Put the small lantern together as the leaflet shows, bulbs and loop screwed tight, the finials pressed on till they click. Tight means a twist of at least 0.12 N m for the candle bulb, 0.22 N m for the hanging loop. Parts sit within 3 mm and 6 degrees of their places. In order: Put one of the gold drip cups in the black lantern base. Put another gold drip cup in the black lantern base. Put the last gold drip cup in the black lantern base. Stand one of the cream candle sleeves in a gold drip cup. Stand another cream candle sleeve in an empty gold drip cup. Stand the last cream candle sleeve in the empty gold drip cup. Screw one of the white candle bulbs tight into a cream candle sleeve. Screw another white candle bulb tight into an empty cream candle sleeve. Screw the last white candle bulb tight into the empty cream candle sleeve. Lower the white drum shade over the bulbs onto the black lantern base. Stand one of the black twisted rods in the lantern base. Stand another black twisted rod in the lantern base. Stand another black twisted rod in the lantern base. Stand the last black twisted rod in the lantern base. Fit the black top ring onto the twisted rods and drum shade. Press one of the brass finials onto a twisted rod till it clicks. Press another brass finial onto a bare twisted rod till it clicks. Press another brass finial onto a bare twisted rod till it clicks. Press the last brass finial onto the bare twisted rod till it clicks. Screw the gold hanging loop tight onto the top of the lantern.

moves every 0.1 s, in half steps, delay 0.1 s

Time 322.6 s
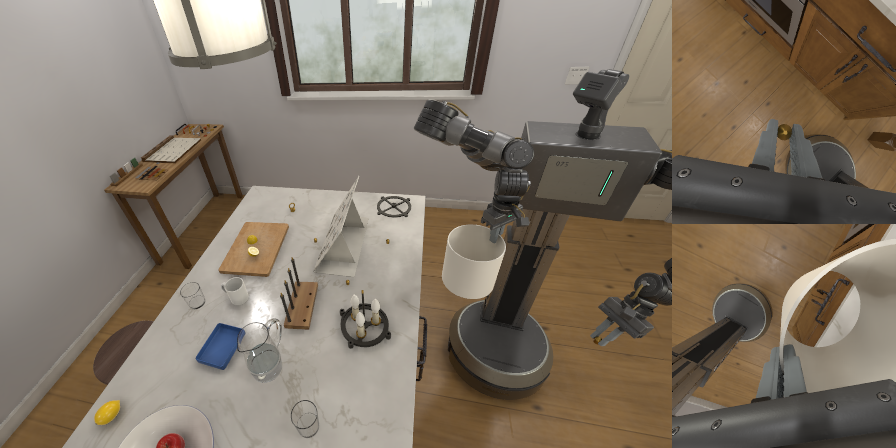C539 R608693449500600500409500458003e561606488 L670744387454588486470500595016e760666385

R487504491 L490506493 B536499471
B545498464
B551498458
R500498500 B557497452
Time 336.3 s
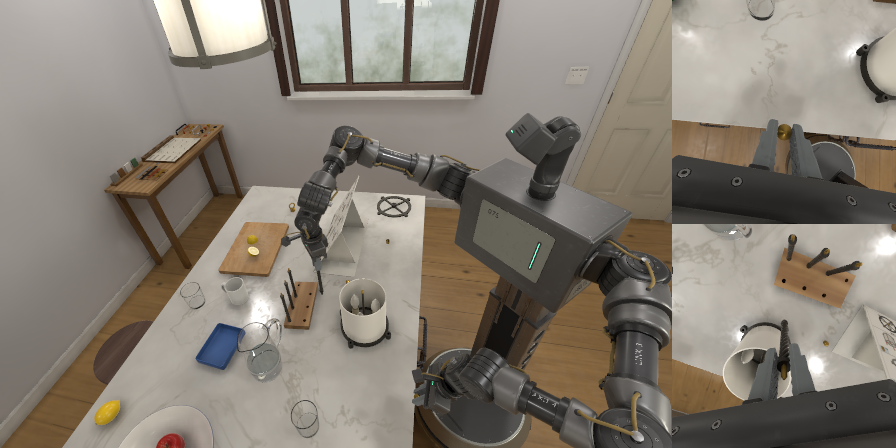C539 R465710448499600500455499589014e495626500 L531744353455588517534500594016e601666296

R567452409501454498500
R570464408500452500500
R570480408500452500500
R561500420498458499500
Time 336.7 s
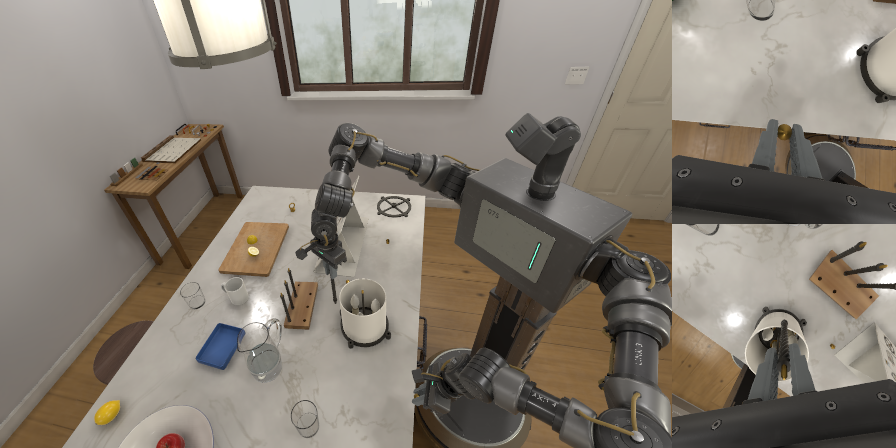C539 R478702430499600500429500570014e497619488 L531744353455588517534500594016e601666296

R548518437498468499500e504500446
R526550464498482499500e494520465
R511580488500492500500
R501600503
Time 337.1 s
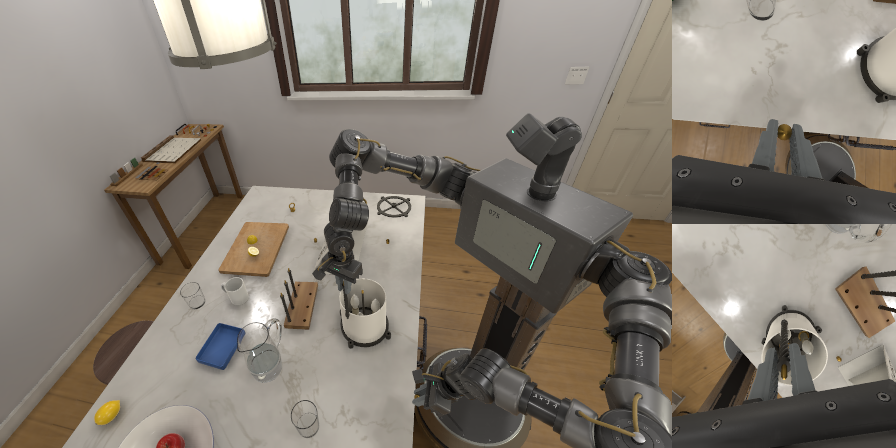C539 R486708418500600500417500555014e498619477 L531744353455588517534500594016e601666296

R498602504
R499600502
R500596500
R503582499
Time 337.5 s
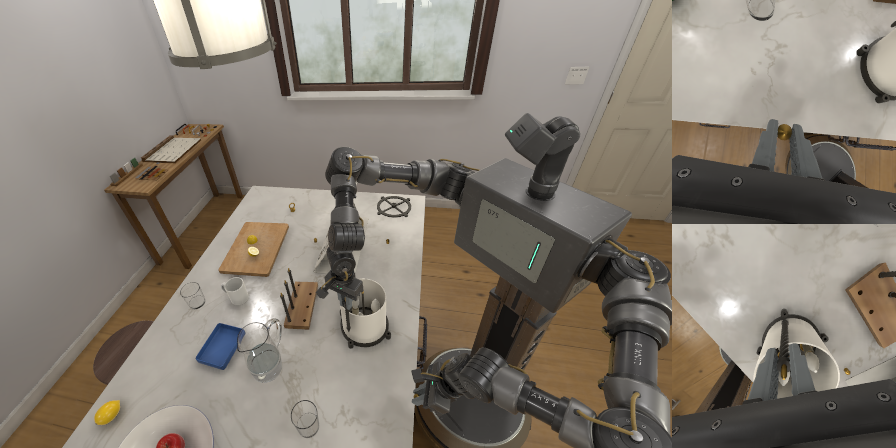C539 R486728419500600500417500555014e493632475 L530744353455588516534500594016e601666296

R502562501
R502534501
hold
hold
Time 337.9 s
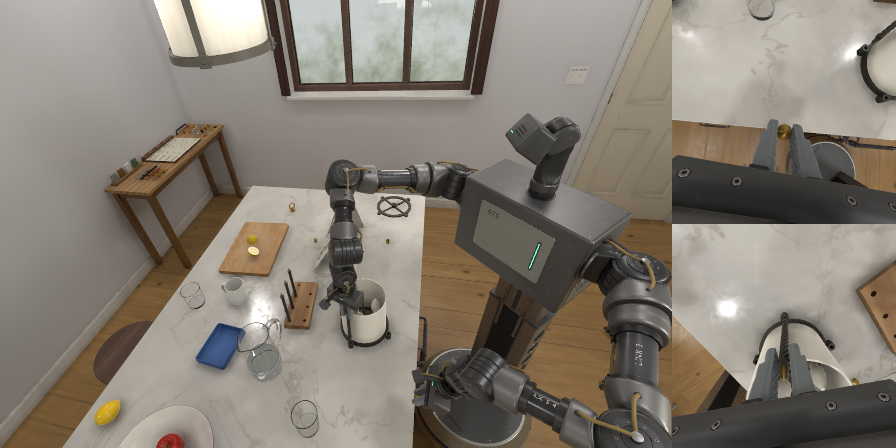C539 R486739419500600500417500555014e491641473 L530744353455588517534500594016e601666296

hold
hold
R500502500
R497506501501500498500
